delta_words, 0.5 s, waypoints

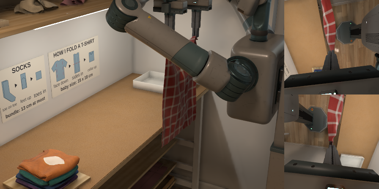R 246 450 1862, 0 100 0, -87 0 50, 3. L 109 420 1624, 0 100 0, 87 0 -50, 1. Base. Camera 892, 0 37 93, 100 1 0

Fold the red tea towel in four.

R left 3 down 63 away 2 tipaway 0 close 3 L left 3 down 62 away 3 tipaway 0 close 1 B500500500
